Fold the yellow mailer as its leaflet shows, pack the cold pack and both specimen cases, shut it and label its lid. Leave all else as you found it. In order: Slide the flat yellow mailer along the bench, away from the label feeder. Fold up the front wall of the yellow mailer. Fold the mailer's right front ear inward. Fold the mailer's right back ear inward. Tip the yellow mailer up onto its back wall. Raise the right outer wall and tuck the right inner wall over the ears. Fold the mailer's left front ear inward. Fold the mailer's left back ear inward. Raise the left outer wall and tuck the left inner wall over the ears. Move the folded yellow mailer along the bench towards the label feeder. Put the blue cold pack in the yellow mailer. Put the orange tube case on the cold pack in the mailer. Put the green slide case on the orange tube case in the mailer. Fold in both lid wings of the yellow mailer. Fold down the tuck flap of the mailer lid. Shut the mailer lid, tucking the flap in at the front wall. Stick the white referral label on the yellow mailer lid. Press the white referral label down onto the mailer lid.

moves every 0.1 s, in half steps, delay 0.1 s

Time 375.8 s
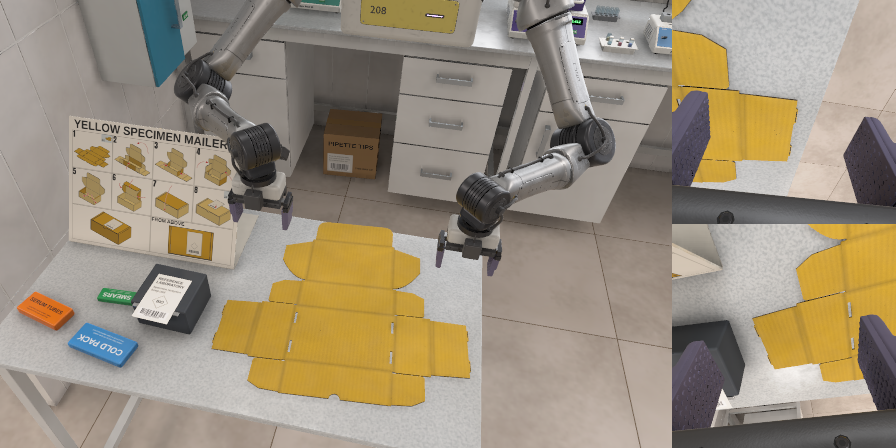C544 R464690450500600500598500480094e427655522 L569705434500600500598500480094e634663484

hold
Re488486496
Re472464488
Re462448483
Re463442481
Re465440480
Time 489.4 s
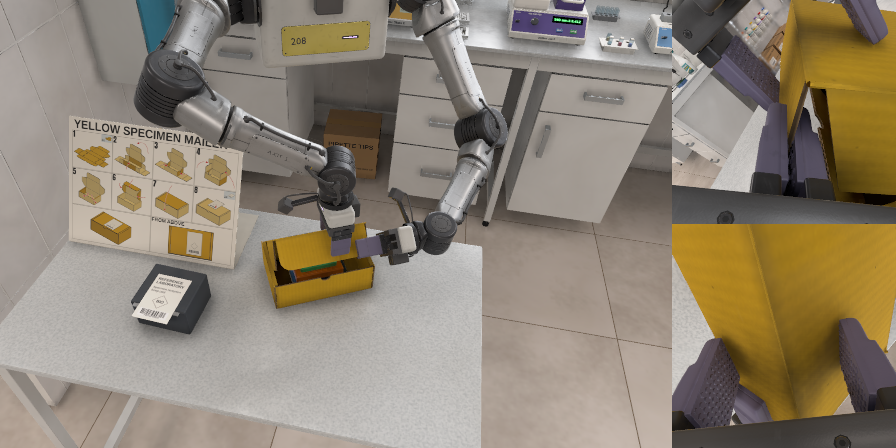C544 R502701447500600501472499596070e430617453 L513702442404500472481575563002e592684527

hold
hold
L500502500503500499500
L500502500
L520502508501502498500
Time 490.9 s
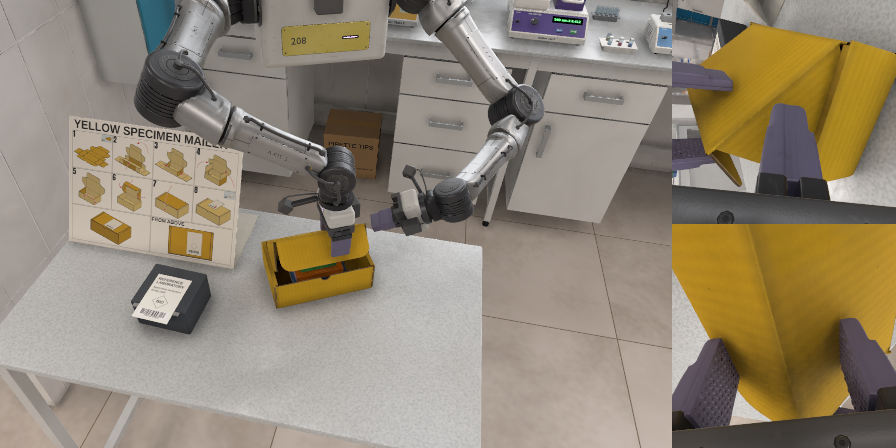C544 R502701447500600500472500596071e430617453 L523704466411545504545588513000e612669529

L498508557454542454500
L497510555454542454500
L491514547454542454500e501466467
L483520536454540454500
L476526524454540454500
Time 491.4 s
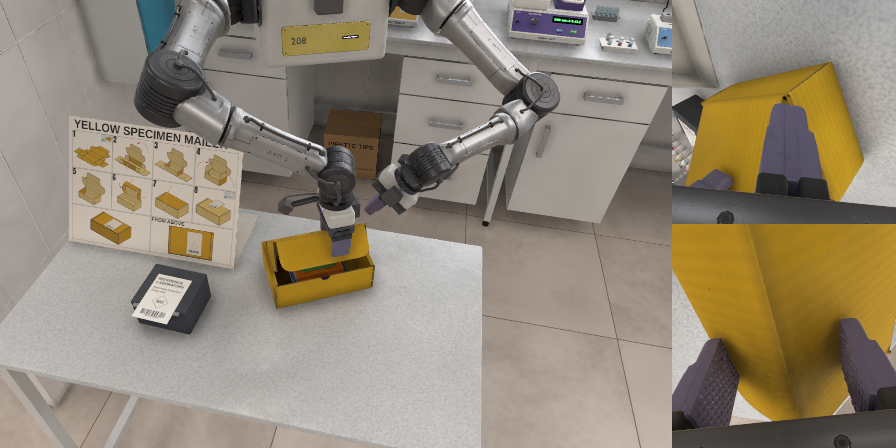C544 R502701447500600500472500596071e430617453 L522707480440580507571557459000e616659523

L468532515454540454500
L463536506452542453500
L459538501452542453500
L458538499454540454500
L457538496456538455500
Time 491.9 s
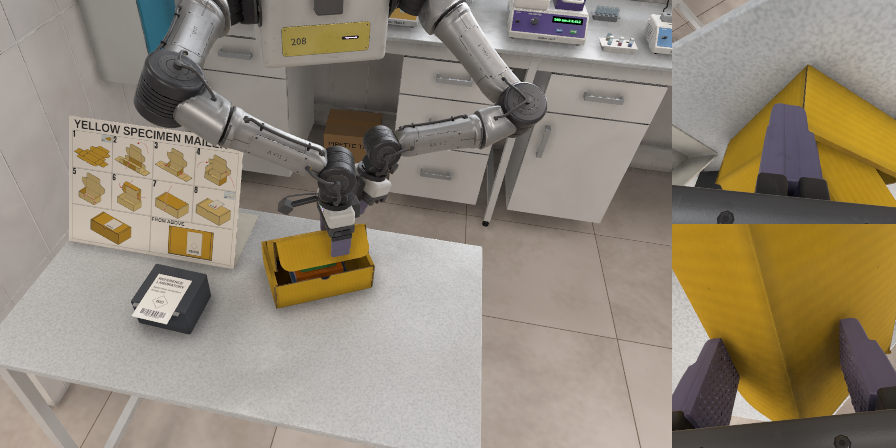C544 R502701447500600500472500596071e430617453 L514715483477596484561502421000e603660510

L455538491455538457500
L457534478466530466500e419506461
L465528464482516482500
R499510502512500504482 L479518462
R499524502531500509500 L489510481
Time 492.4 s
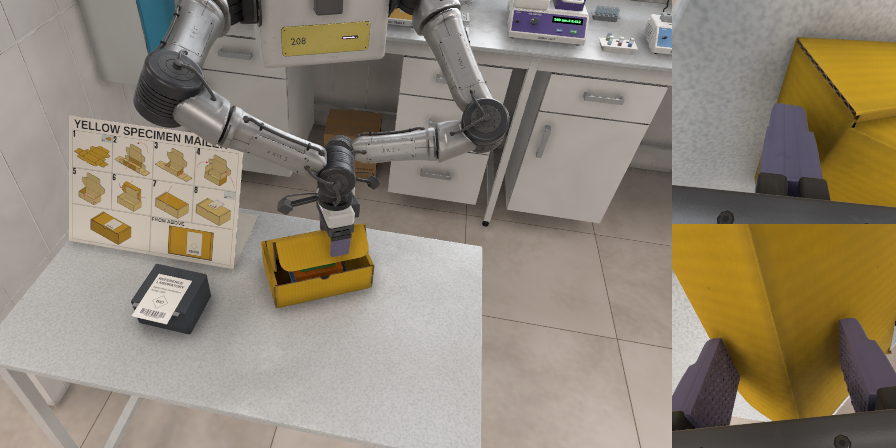C544 R502701447500600500472500596070e430617453 L503724479499591458531460414000e583662499

R499528506541500512480 L497502496500500500500
R500522509536500509500
R501518507526500507500
R501520503521500504500
R503524495514500503500
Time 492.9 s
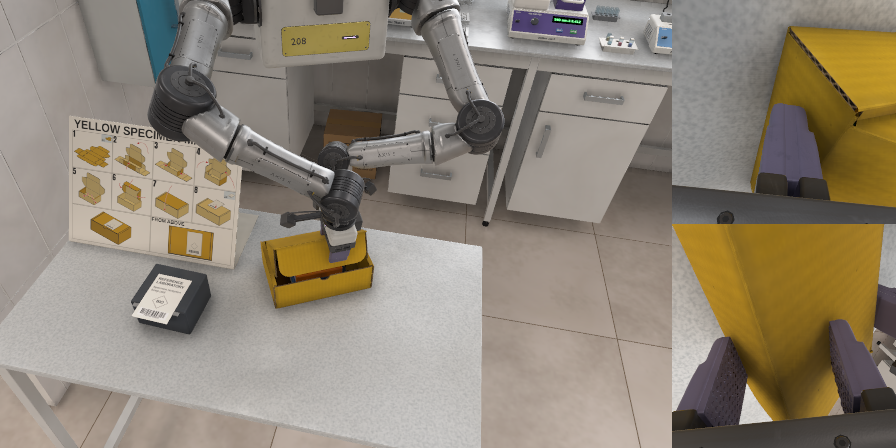C544 R501706448492596526473473592055e434625454 L502726476500591458531460414000e581663499

R503524490510500503500
R503524490502500501508
R504520488492500498500
R505516487485500494518e503494499
R506514485482500495500
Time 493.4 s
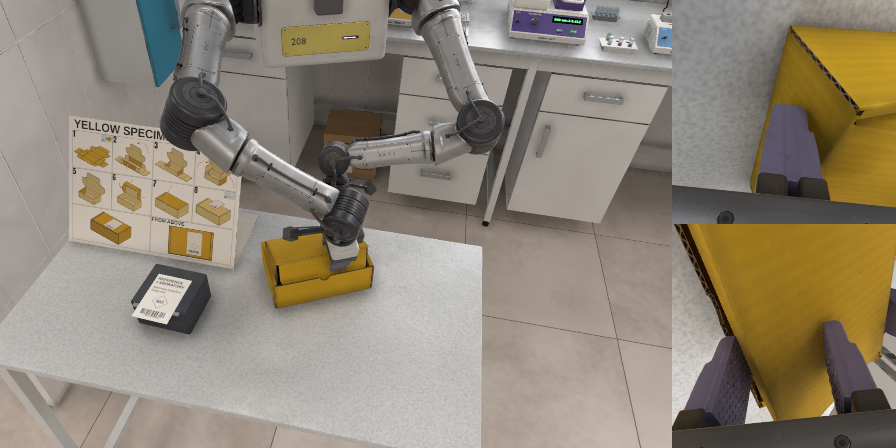C544 R502711446491595531473468591052e437630454 L502725476499591458531460414000e581663499

R507512481479500493525
R506514485475500492500
R503516490473500491500
R503516495472500493500
R502514496479500493500
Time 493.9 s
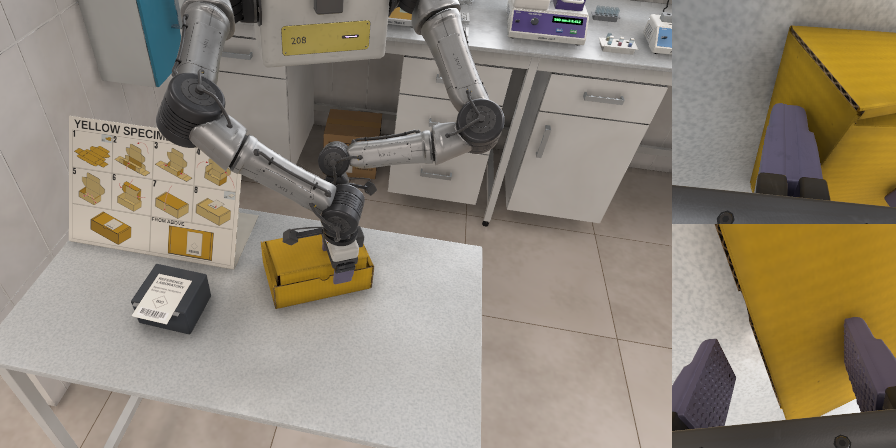C544 R503714442497599513472487595076e436628454 L502725476499591458531460414000e581662499

R501512498485500494500
R500512500490500497500
R500510500
hold
hold
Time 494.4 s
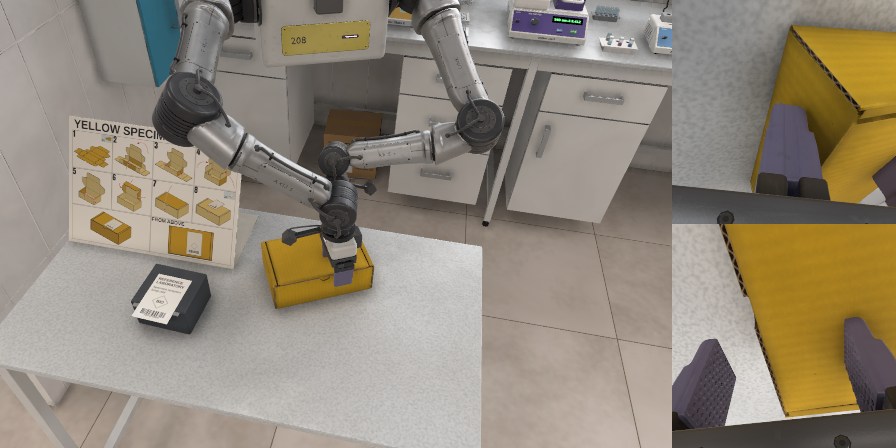C544 R503717441500600500472500596076e435628454 L502725476499591457531460414000e581662499

hold
R497468501e496474495
R492434498501504498475
R463422488505520494500
R429438481513538489500 L500494500
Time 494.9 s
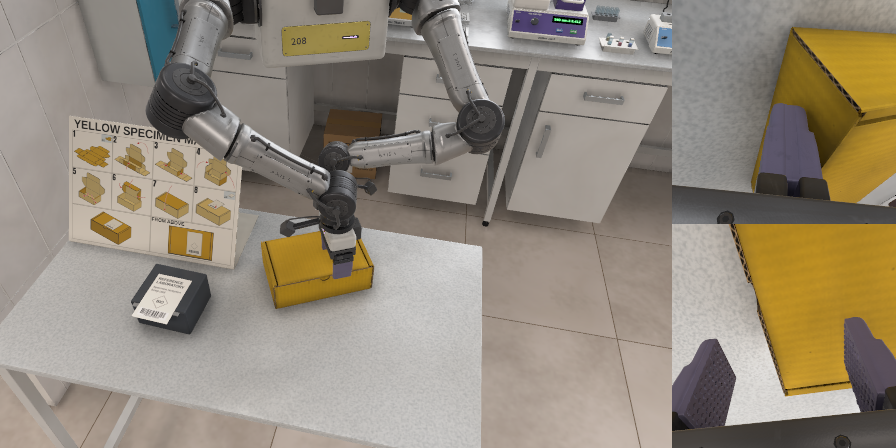C544 R502709441501600501474499597076e433623454 L502725476499591458531460414000e581663499

R396462475518552482500e373486520 L497466505
R382478471522560480500e361496534 L497432510502500501513
R377486468524564479500e368506542 L505414503507500499500
R377486468524566479500e371506553 L518418491517500498500
R377486468523566478500e382508559 L534440473530502498500
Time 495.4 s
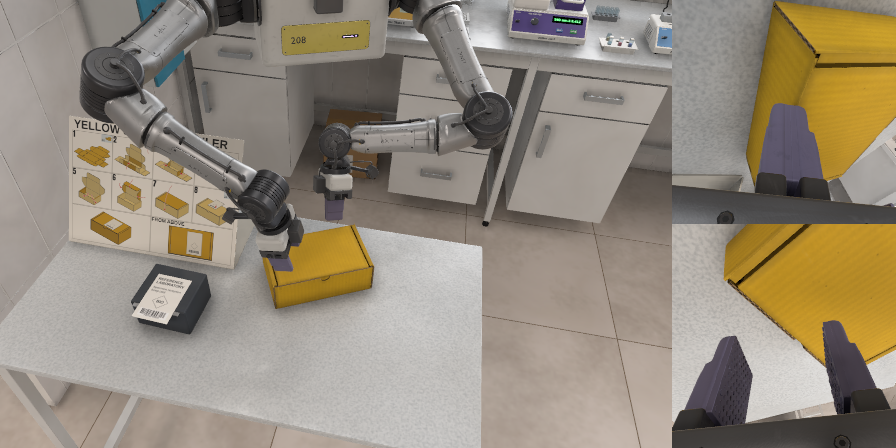C544 R475701434521597514522482596051e403619459 L502712477499592461531463412003e583657496

R378484466523566478500 L548458455544504498500
R376488465523564478500 L558472444551502497500
R377486464523564478500 L554476447550502499500
R377486464522564480500e430504561 L534486468531502500500
R376488465523564481500e441502557 L513496489
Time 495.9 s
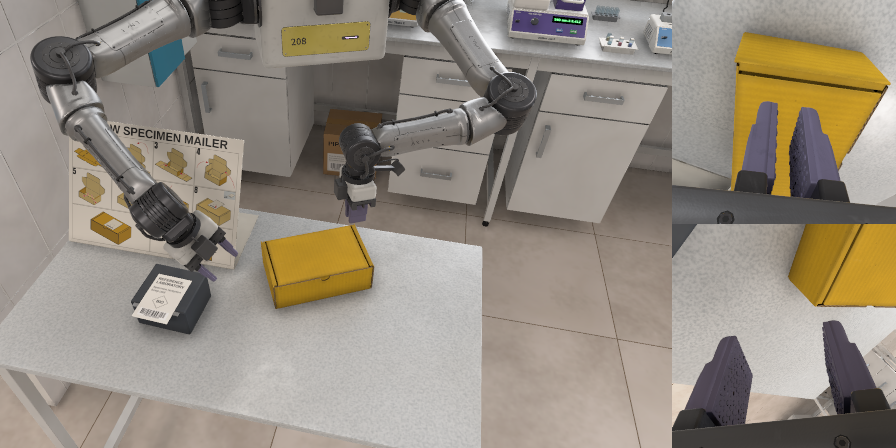C544 R443697425547587512564456563051e376622475 L515702466500600498528498404013e591645494

R374494464523564478500e454506550 L502502501503500499500
R376502465522562480500
R379512465521558481500
R384524467518552482500
R387534471517550484500
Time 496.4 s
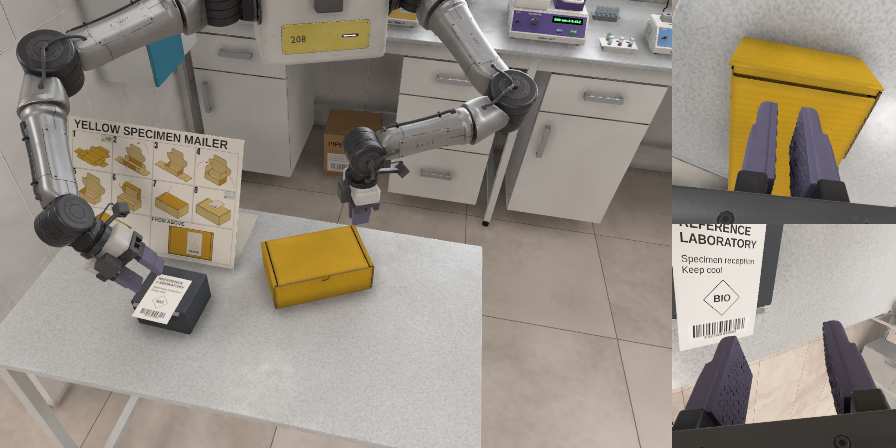C544 R411697415565576498576436512051e365625487 L516702465500600500528500404013e591643494

R397544472514544485500e504546505
R437562479509530491500e515560497
R481574488505514496500e527564491
R506554496e522542493
R507524499500502500500
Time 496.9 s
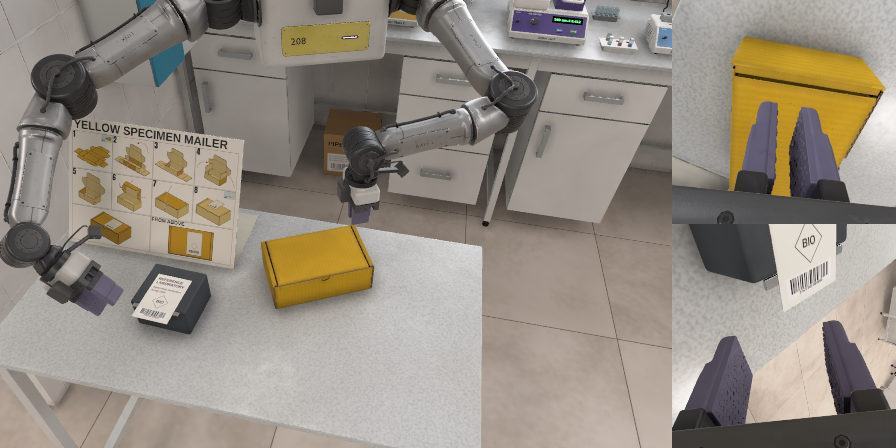C544 R394711410570570486569429486051e367637488 L516702465500600500528500404013e591644494

hold
R497498501
hold
hold
hold
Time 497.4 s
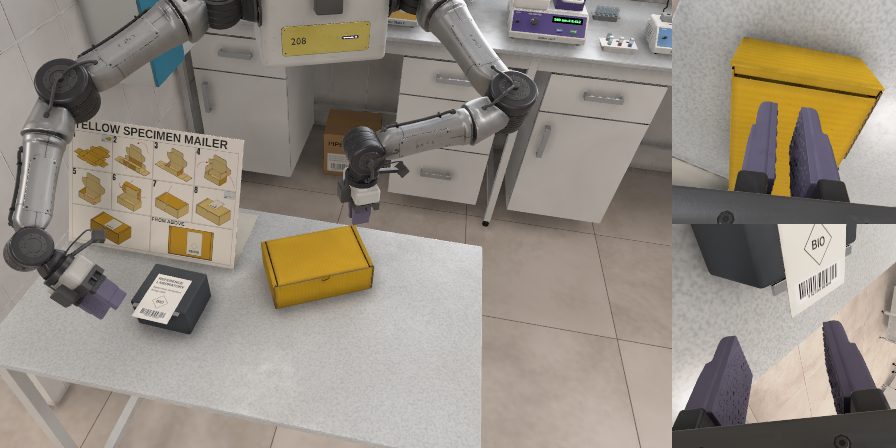C544 R394712410569570485569429485051e368639488 L516702465500600500528500404013e591644494

L502502501
hold
hold
hold
R516514495
R534528491500498500500e521526490
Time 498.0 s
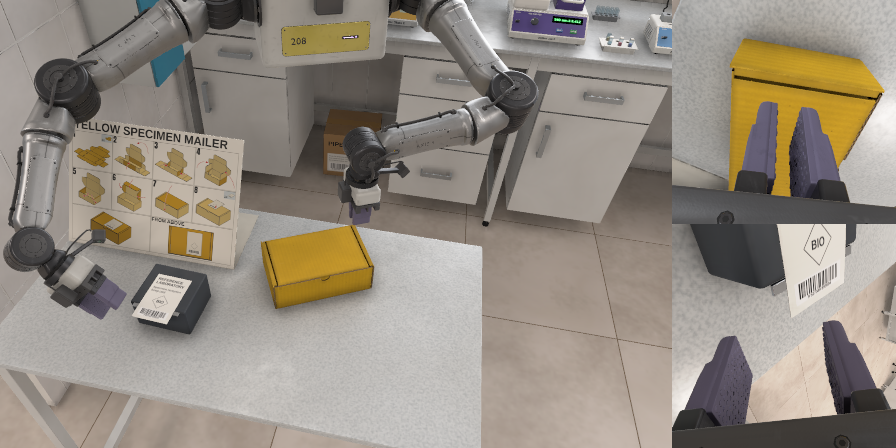C544 R394712410569571485569429485051e368639488 L516702465500600500528500404013e591644494

R546530490 L501500498
R542520492
R538508492
R536502491
R525500495
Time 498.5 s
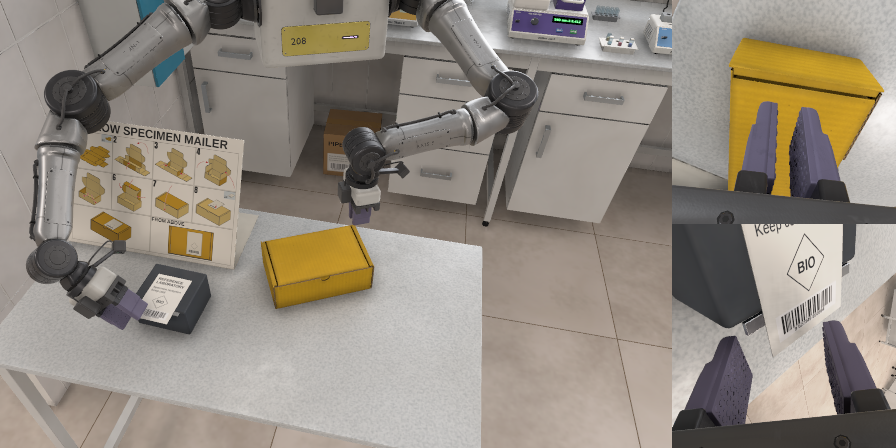C544 R405717408569571486569429486051e372644485 L516702465500600500528500404013e591644494

hold
hold
R497500501500500500460
R500500500500500500460
R500500500500500500460
hold
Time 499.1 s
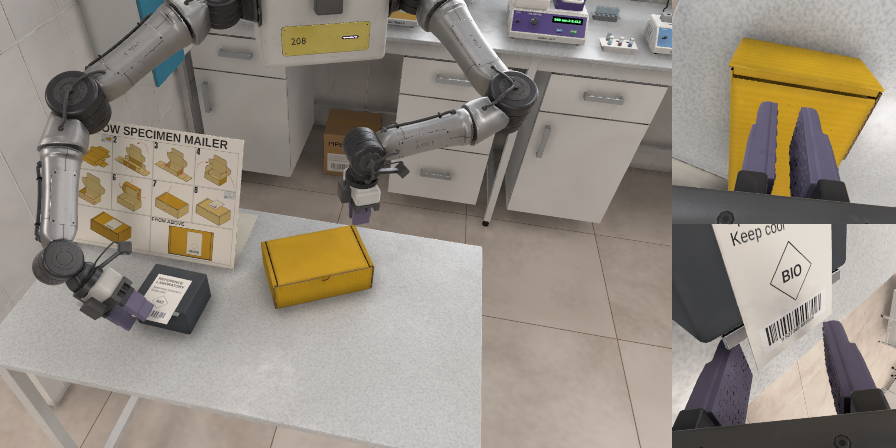C544 R407717407569571486569429486051e373644485 L516702465500600500528500404013e591644494

hold
R500500500500500500460
R500500500500500500467
hold
hold
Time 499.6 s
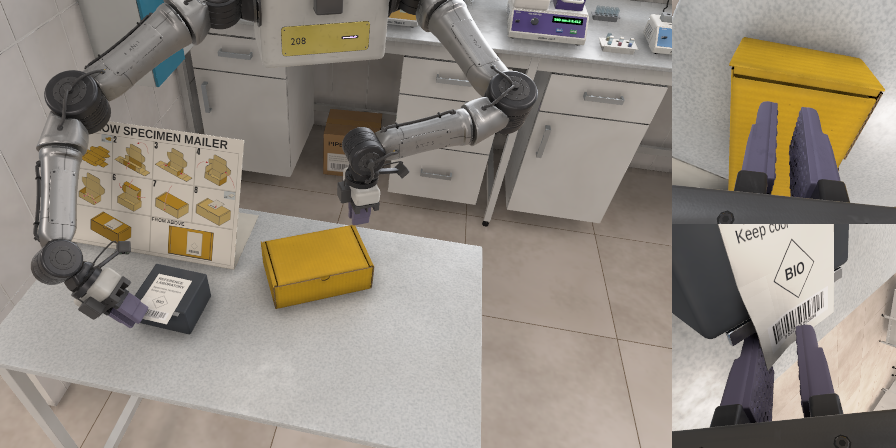C544 R406717408569571486569429486015e372644485 L515702465500600500528500404013e591644494

hold
hold
hold
hold
hold
